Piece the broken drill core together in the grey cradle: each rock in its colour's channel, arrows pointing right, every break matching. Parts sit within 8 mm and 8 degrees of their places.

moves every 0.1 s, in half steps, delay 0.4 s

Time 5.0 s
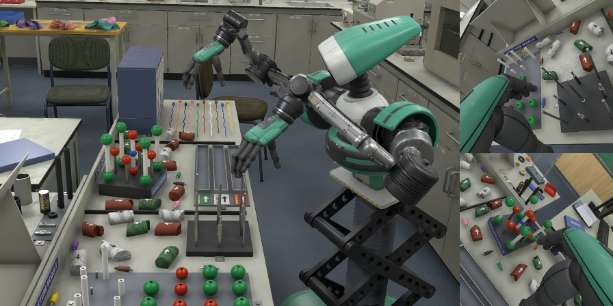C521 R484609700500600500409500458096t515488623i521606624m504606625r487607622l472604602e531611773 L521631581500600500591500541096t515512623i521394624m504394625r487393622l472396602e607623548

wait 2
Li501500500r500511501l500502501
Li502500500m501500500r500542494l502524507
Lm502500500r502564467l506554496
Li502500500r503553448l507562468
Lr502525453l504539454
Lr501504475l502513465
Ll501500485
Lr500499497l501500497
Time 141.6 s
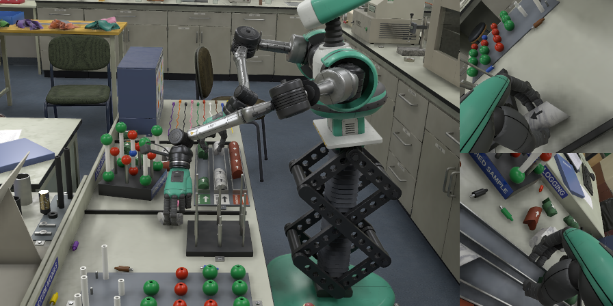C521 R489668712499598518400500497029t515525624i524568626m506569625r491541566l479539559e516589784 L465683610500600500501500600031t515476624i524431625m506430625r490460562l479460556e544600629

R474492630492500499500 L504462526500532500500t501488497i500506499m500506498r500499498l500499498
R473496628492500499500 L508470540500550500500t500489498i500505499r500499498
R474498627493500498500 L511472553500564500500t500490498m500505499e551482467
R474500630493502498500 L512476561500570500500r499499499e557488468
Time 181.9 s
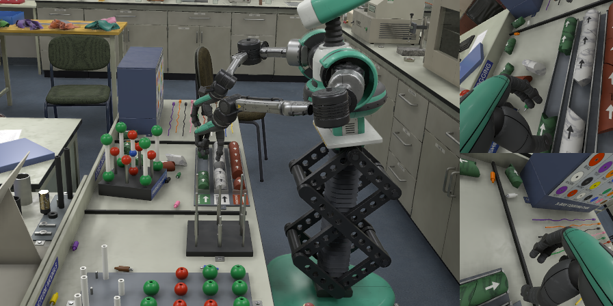C521 R479664764503600504426499567042t515518625i524575626m507575626r490540566l478539559e522606825 L490663685500600500568500426048t515484624i524422625m507421625r490460566l479461560e570601614

B520466568
B522463574
B523462577
B522462576
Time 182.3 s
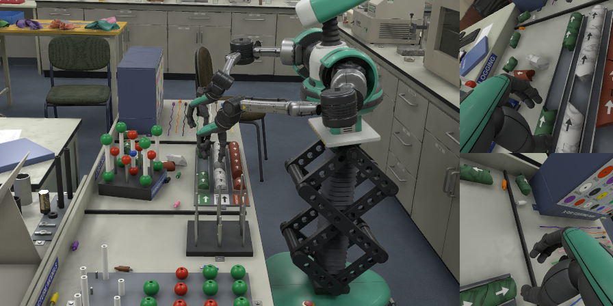C521 R474664759502600504421499561042t515518625i524575626m507575626r490540566l478539559e511606824 L492663681500600500573500432048t515484624i524422625m507421625r490460566l479461560e577601617

B521464573
B518468565
B515473555
B511479543
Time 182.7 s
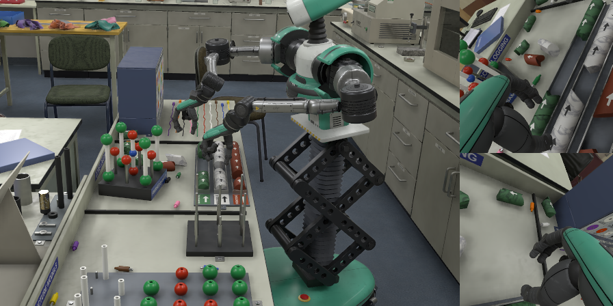C521 R462664747502600505410499543042t515518625i524575626m507575626r490540566l478539559e486606817 L496663674500600500586500448048t515484624i524422625m507421625r490460566l479461560e593601628

B508485529
B504493513
hold
hold
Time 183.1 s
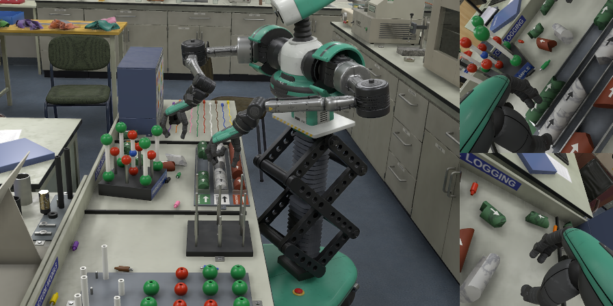C521 R454665733501600505403500526042t515518625i524575626m507575626r490540566l478539559e465606807 L501663668500600500594500465048t515484624i524422625m507421625r490460566l479461560e605601641

hold
hold
hold
R478500524502508499500 L481500503500488500500
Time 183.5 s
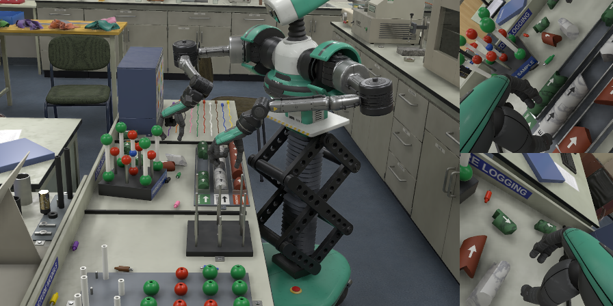C521 R452665729501600505402500521042t515518625i524575626m507575626r490540566l478539559e459606803 L502663666500600500596500470048t515484624i524422625m507421625r490460566l479461560e608601645

R455500549504518499500 L465502506500474500500
R431500577506528498500 L450504516500462500500
R417500591507532496500 L441504526500454500500
R411500599509534495500 L439504539500448500500
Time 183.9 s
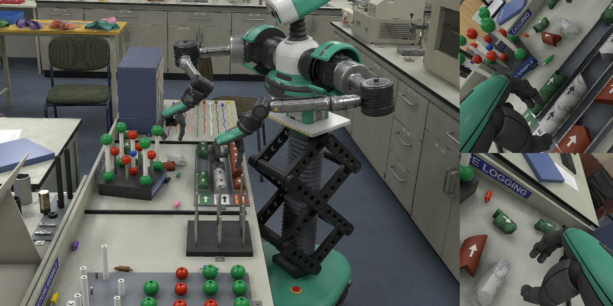C521 R453664729501600505402499521042t515518625i524575626m507575626r490540566l478539559e459606803 L503663666500600500596500470048t515484624i524422625m507421625r490460566l479461560e608601645

R410500601510534497500 L436502549500444500500
R410502601510536497500 L433502560498440501500e386504508
R411504599509536495500 L425500569498432501500
R414508594506534495500 L420502579498426501500
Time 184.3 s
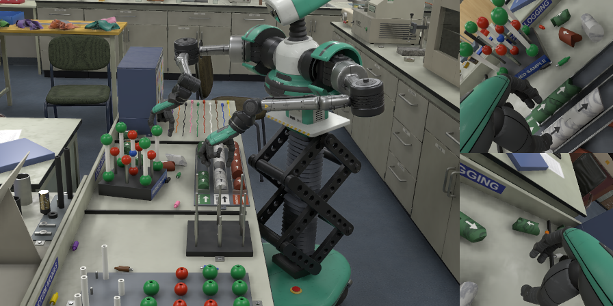C521 R441664743503600508407500537042t515518625i524575626m507575626r490540566l478539559e459605813 L494664669500600500600500494048t515484624i524422625m507421625r490460566l479461560e599601644

R424510586506530495500 L416502587498422501500
R439512570506524498500 L416504587498420501500e335516587
R456514550504516499500 L418506580500418500500e348516608
R475510526503508500500 L424510568500418500500e370520621
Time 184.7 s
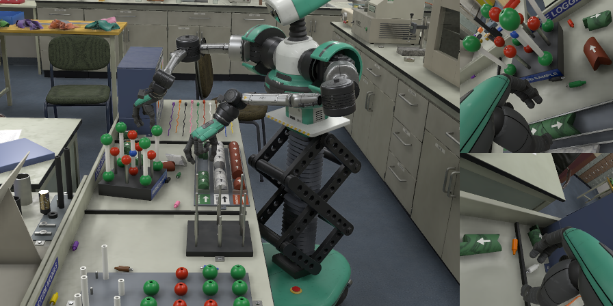C521 R423665763510599513419500559042t515518625i524575626m507575626r490540566l478539559e460604823 L480665681500600500593500536048t515484624i524422625m507421625r490460566l479461560e576602645

L427516557500420500500e393526630
L437524540498426501500e417526628
R503498497500500500500 L447528524498432501500e438524621
L465526509500446500500
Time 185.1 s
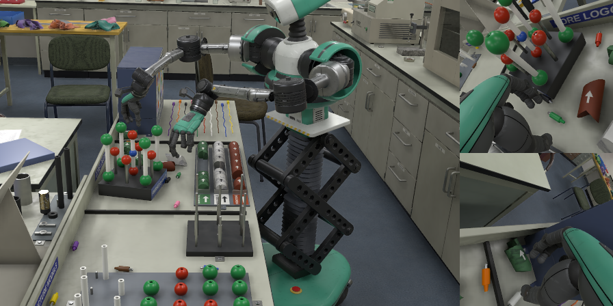C521 R410668778515598514431500572042t515518625i524575626m507575626r490540566l478539559e461605826 L463665698500600500560500580048t515484624i524422625m507421625r490460566l479461560e544606662

L480520501500460500500
L492510496498478501500
hold
hold
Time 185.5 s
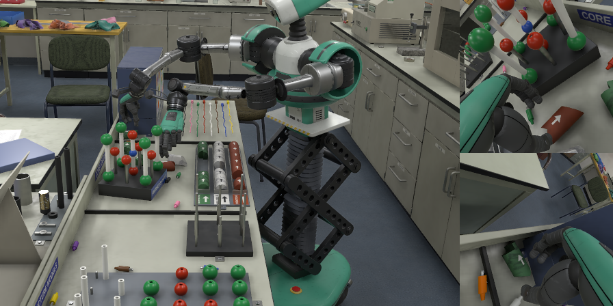C521 R409668780515598514432500573042t515518625i524575626m507575626r490540566l478539559e461605826 L450670707500600500511500599048t515484624i524422625m507421625r490460566l479461560e526611688

hold
hold
hold
hold
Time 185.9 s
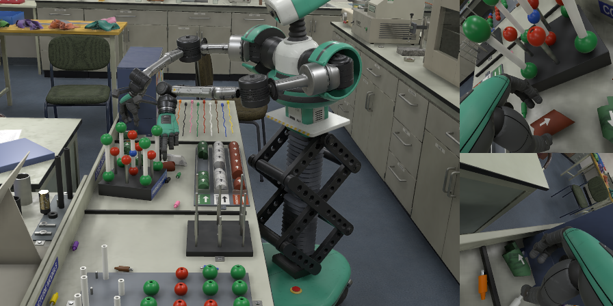C521 R409668779516598514432500573042t515518625i524575626m507575626r490540566l478539559e461605826 L447673707500600500492500600048t515484624i524422625m507421625r490460566l479461560e523613698

hold
R502500499 L502500499
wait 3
Rt505502500i500504500m500501500
Rt528515498i501522498m500512502r500500505l501500501
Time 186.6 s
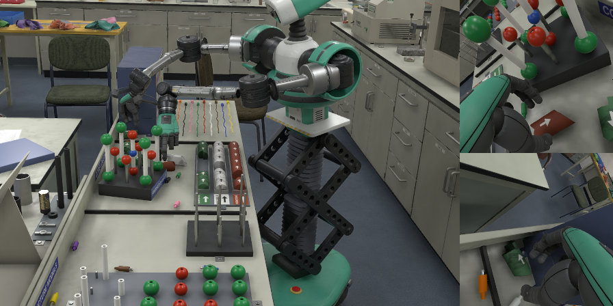C521 R409668779516598514432500573042t515518625i524575626m507575626r490540566l478539559e461605826 L447673707500600500492500600048t515484624i524422625m507421625r490460566l479461560e523613698

Rt549537486i502546489m499534502r498509535l500500516
Rt549557469i502555478m498563487r494551554l493521540
Rt522566456i501546474m498562477r492596532l482563537
Rt495554461i500522485m498537481r492596498l480578513
Rt485531477i500509491m497527482r498559477l486563487
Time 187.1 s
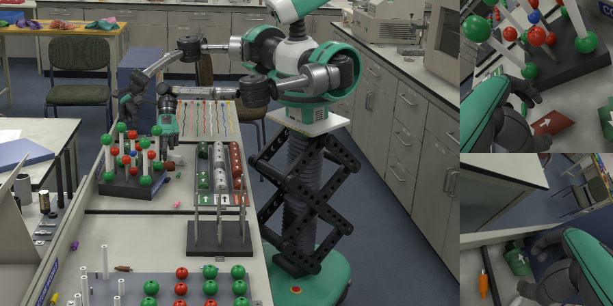C521 R409668779516598514432500573044t523521625i524581626m507578626r490540567l478539560e461605826 L447673707500600500492500600048t515484624i524422625m507421625r490460566l479461560e523613697

Rt489511493i500501499m497511492l495527484 L500498503500498500500
Rt495498505i501494506m497481510r496511491l497509494
Rt493489513i502484514m497424508r498465507l499488505
Rt485482517i503479516m498400470r499420486l506449502
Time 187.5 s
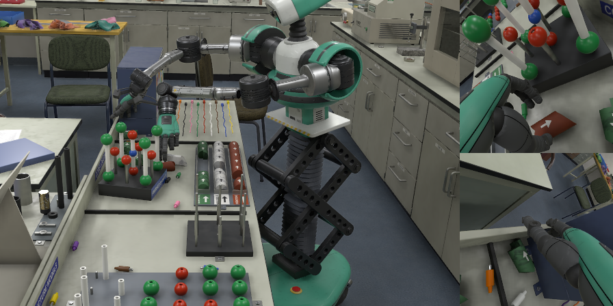C521 R410668776516598513430501572027t566596579i526640601m509636617r487618619l463602601e461605825 L448673706500600500492500600048t515484624i524422625m507421625r490460566l479461560e523613697

R495504525t478482513i502477514m500423444r499415448l511432474
Rm500469448r500447439l510446453
Rt490494502i500490505r501488456l508478458
Rt496497501m500500493r501501485l503498477
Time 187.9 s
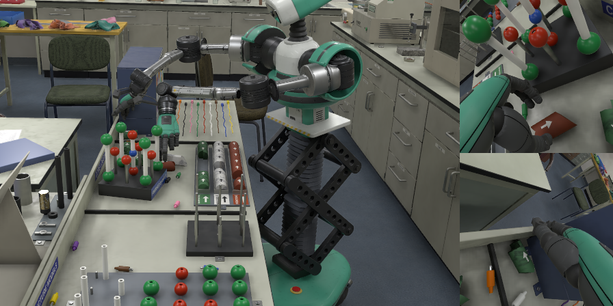C521 R410667776515598515431500572012t556598581i527635607m505616625r491620619l467605600e461605824 L448673706500600500491500600048t515484624i524422625m507421625r490460566l479461560e523613697

Rt498498499m500501495
R500508500t499498500m500501496r500501498l500500497 L500504500
R500524503 L500514503
R498538501l500501499 L501526502
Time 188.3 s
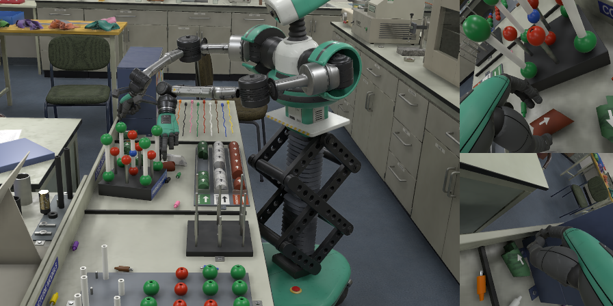C521 R409668780516598514432500573000t535581594i529612620m505539569r490536564l478537562e461605826 L447673707500600500492500600048t515484624i524422625m507421625r490460566l479461560e523613698

R500544500 L500534500
R502542499 L500534500
R502538499498500501500 L501530502
R500530500 L501522502t500494500i500505500m500505500
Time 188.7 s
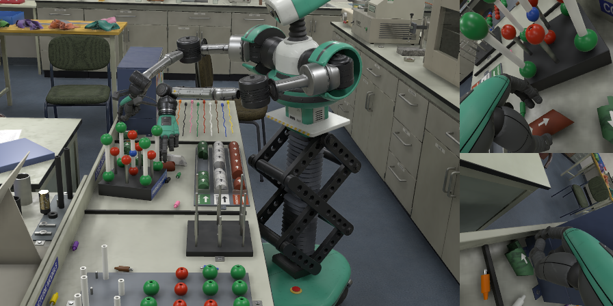C521 R409670779516598514432500573000t533579594i529610622m505540565r490538559l478537555e461606826 L447674707500600500491500600048t515484624i524422625m507421625r490460566l479461560e523614698

R500520500 L500516500
R504512499 L500510500i500505500
R507504496 L502504499t500496500i500505500m500505500
R512500490 Lt500496500i500505500m500505500
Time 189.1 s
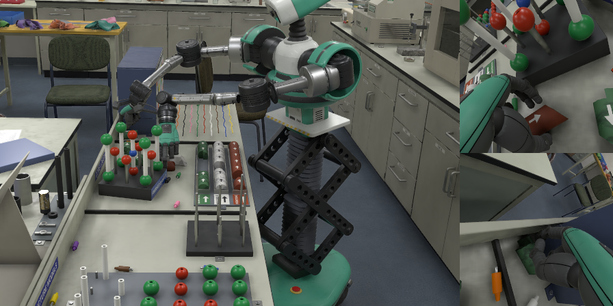C521 R409679779516598514432500573000t533578595i529610622m505540564r490538559l478538554e461609824 L447681707500600500491500600048t515484624i524422625m507421625r490460566l479461560e523617700

R520498483 Lt500501500i500501500m499500500
R525498476 Lt501492498i500503499m499502499r500500499l500500499
R526498475 Lt502481495i499508498m499507497r500500497l500500497
R524500479 Lt502473492i498513497m500511496l501500497
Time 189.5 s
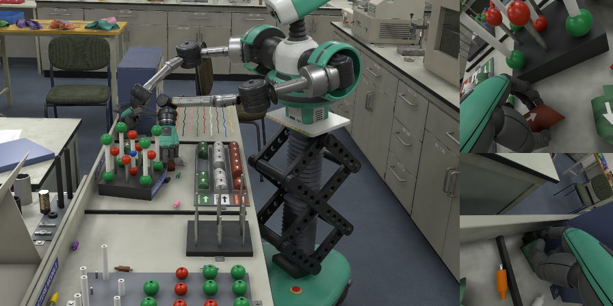C521 R410682779515598514432500573000t533578595i529610622m505540564r490538559l478538554e461610824 L447683707500600500491500600035t515479624i524429626m507428625r490460566l479461560e523618701

R518500484 Li498513496m500511496r500500497
R511494491i499500500 Lt502475492i498515496m500513496r500500497l501499497
R503482497 Lt502477493m500512496
R500466503 Lt502478494i499513497m500511497r500500497
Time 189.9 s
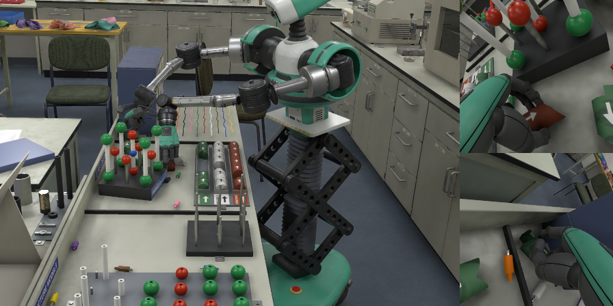C521 R414682775515598514432500573000t533578595i529611621m505540564r490538559l478538554e461610822 L447683707500600500491500600032t515476624i524430625m506429625r490460565l479461559e523618701

R498452504i500499500 Lt502479494i499512497m500510497r500500497l500500498
R500446500 Lt502481495i499510498m499508498l500500498
R503446497 Lt501484496i499508498m499507498r499499497l500500498
R503460497 L500498500t501486497l500499498
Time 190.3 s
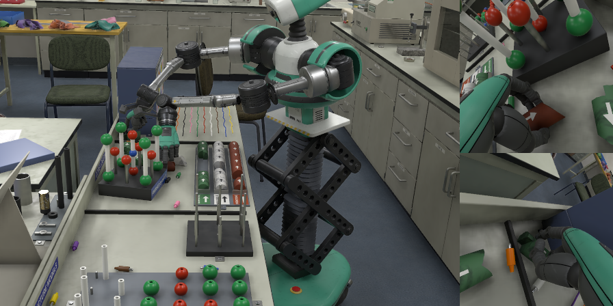C521 R416680773515598514432500573000t533578595i528611621m505540564r490538559l478538554e461610821 L447683707500600500491500600030t515475624i523431625m506430624r491460561l479460555e523618701

Lt501488497i499508498m500506498
Li500507499m500505499r500499499l500499499
R501500502 Lr500498499l500499499
Lt501486497m500506498
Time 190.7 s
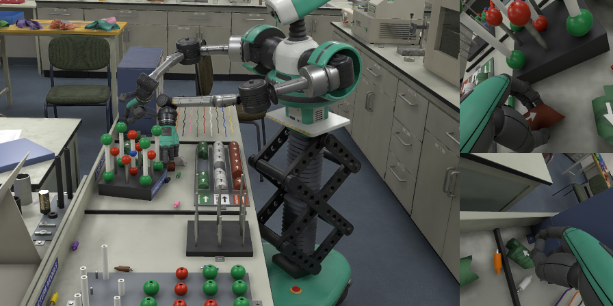C521 R416670773515598514432500573000t533578595i528610621m505540564r490538559l478538554e460607823 L447683707500600500491500600031t515476624i523430625m506430625r490460558l479460553e523618701

Rt500498502 Li499508498
Rt499484516i499499501m500499512
Rt494457529i497498502m500510540r500500502l501500501
Rt487432529i496496503m500541557r500501505l501500503
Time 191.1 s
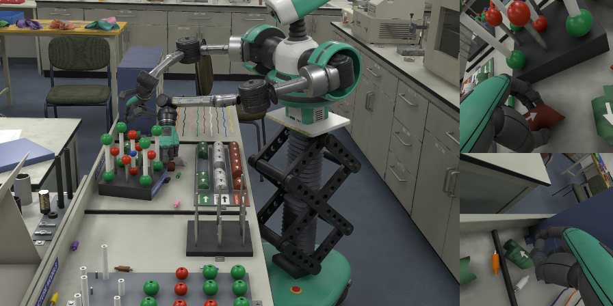C521 R416668773515598514432500573000t533578595i528610621m505540564r490538559l478538554e460606823 L447683707500600500491500600031t515476624i524430626m506430625r490458556l478459551e523618701

Rt486432516m501564547
Rt487448501i498497501m501557522
Rt493471495m501532503r500500502l500500501
Rm501512499r500500502l501501501
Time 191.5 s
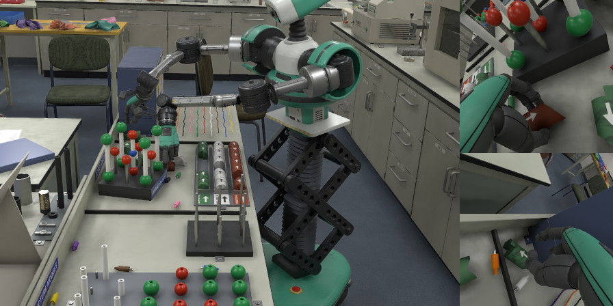C521 R416668773515598514432500573000t532564610i527609622m505538579r490538559l478538555e460606824 L447683707500600500491500600031t515476624i524431625m506430625r490457556l478458551e523618701

hold
Rm500502500r500501501l501501501
Rr500501501
Rl500500501
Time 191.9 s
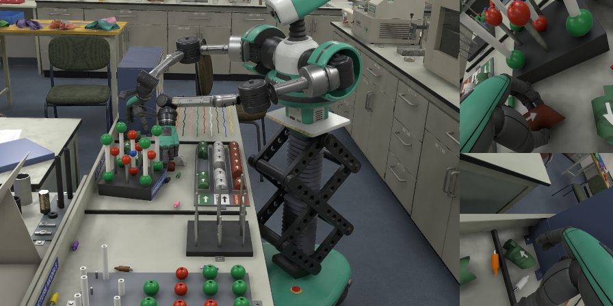C521 R416668773515598514432500573096t517493625i524605624m506602625r490539564l478538557e460606824 L447683707500600500491500600031t515477624i524431625m506430625r490457556l478458551e523618701

R500498500l500500501
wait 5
Lt502486497i499507498
hold
hold
hold
Lt502484496i499508498
hold
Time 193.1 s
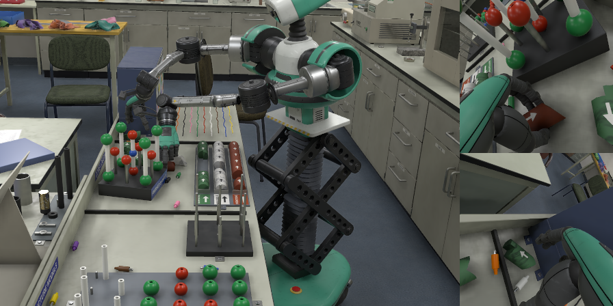C521 R416668773515598514432500573096t516488623i524605624m506606625r490540566l479539559e460606823 L447683707500600500491500600031t515477624i524431625m506430625r490457556l478458551e523618701

hold
Lm500507498
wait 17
Lt500485496m500506498
hold
hold
hold
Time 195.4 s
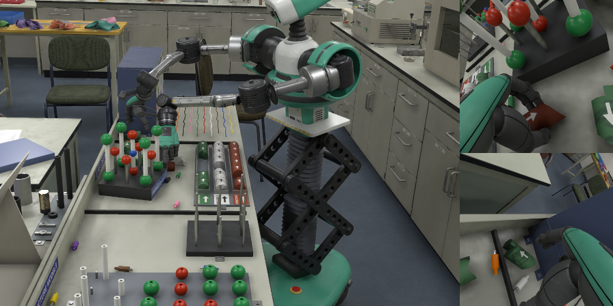C521 R416668773515598514432500573096t516488623i524605624m506606625r490540566l479539559e460606823 L447683707500600500491500600031t516476624i524431625m506430625r490457556l478458551e523618701

hold
Lt502484496m499507498
hold
hold
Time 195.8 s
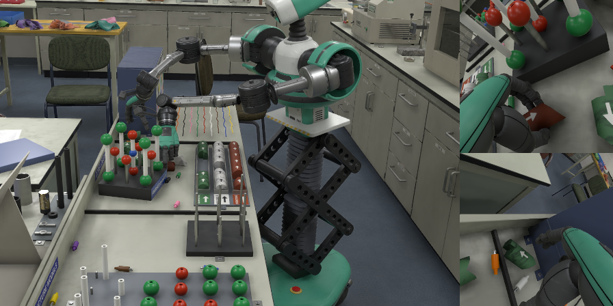C521 R416668773515598514432500573096t516488623i524605624m506606625r490540566l479539559e460606823 L447683707500600500491500600031t515476624i524431625m507430625r490457556l478458551e523618701

hold
hold
hold
hold
hold
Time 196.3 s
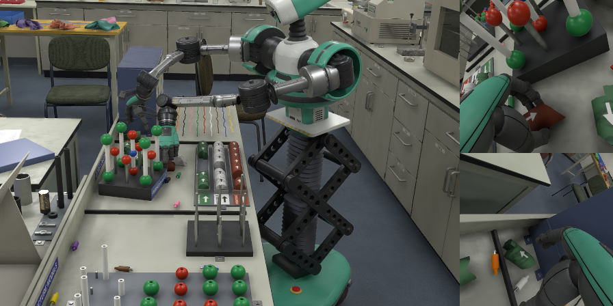C521 R416668773515598514432500573096t516488623i524605624m506606625r490540566l479539559e460606823 L447683707500600500491500600031t515476624i524431625m506430625r490457556l478458551e523618701

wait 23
Lt500484496i499509498m500507498
R500500500t499506501i500496501m500498500
R485504513498496501500t499513501i500488501m500492500 L500488500
R469510529497492503500t499510502i500491502m500497500 L500474500
R463518534497490503500t500494499i500504499m500503500 L500458500
R468526527497492503500i500510499 L501448502500502500500
R480522514 L507452499500514500500e506474461
R491510505m500501500 L516464494500528500500t502485497e518476438
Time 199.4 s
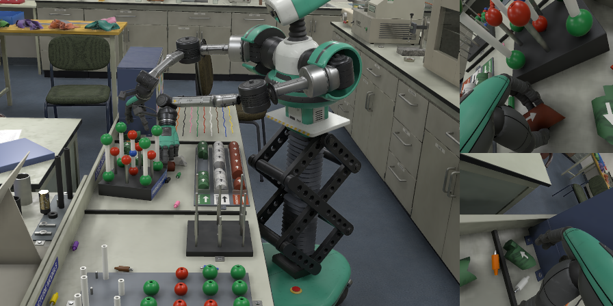C521 R416668773515598514432500573096t515491623i524603625m506605625r490540566l479539559e461606824 L447683707500600500491500600031t514476624i524431625m506430625r490457556l478458551e523618701

L534470481500546500500e535478405
L553468473500558500500e555476382
L572470465502566499500e579474370
L588472462502568499500t502485497i499507499m500506498e597472373
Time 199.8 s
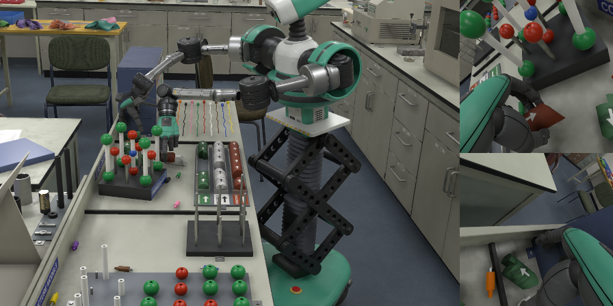C521 R409673779513598512428501569096t515489623i524606624m506606625r490540566l479539559e461607828 L448674707500600500495500600031t514476624i524431625m506430625r490457556l478458551e524614696

L599478455502568499500t502486497e615472382
L604484456502568499500e631476394
L607488456502568499500t501488497i499507498m500505498e646482410
L610494456500568497500t500489497i499506498e658482426
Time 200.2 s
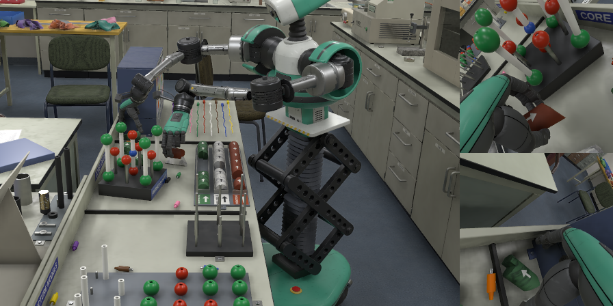C521 R408673779513598512428501569096t515488623i524606624m506607625r490540566l479539559e461607828 L457668702499600500532501595031t515477624i524431625m506430625r490457556l478458551e534609674

L611500461499568498500t500490498m500504499e669488446
L611506464500566500500t501488498m500505499e674490467
L606512470502560499500t501484496i499508498m500507498
L597518478502554499500t501483496
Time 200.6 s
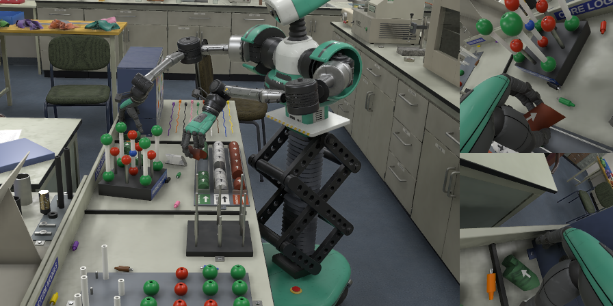C521 R408673779513598512428501569096t515488623i524606624m506607625r490540566l479539559e461606828 L478665692499600500573500569031t515476624i524431626m506430625r490457556l478458551e560604651

L576518488500544500500i499509498m500508497
L553520494500532500500
L528514499502520499500
hold
